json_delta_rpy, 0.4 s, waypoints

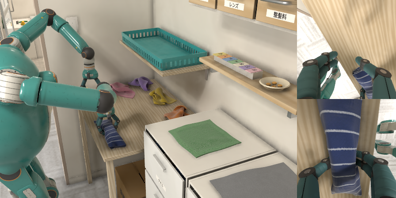R 406 -3 23, 0 -1 -100, -100 0 0, 45, tips 0 -37 146, 12 25 147, -12 25 147. L 402 282 124, 0 -1 -100, 87 -49 0, 44, tips 0 31 146, 12 -30 147, -12 -30 147. Base. Camera 87 -1371 868, 34 84 -43, 92 -39 -3

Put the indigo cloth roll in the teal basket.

{"right": {"position": {"x": 3.1, "y": 0.3, "z": 7.0}, "rotation": {"roll": 0.0, "pitch": 0.4, "yaw": 0.0}, "grip": 0.25, "thumb": {"thumb_x": 0.0, "thumb_y": 12.5, "thumb_z": -1.9}, "index": {"index_x": 0.0, "index_y": -8.9, "index_z": -2.0}, "middle": {"middle_x": 0.0, "middle_y": -9.9, "middle_z": -2.9}}, "left": {"position": {"x": 0.0, "y": -0.8, "z": -0.2}, "rotation": {"roll": 0.4, "pitch": 0.0, "yaw": 0.3}, "grip": 0.34, "thumb": {"thumb_x": 0.0, "thumb_y": -0.2, "thumb_z": 0.0}, "index": {"index_x": 0.0, "index_y": 0.4, "index_z": 0.0}, "middle": {"middle_x": 0.0, "middle_y": 0.1, "middle_z": 0.0}}, "base": {"forward": 0.0, "left": -0.3, "turn_left": 0.0}}
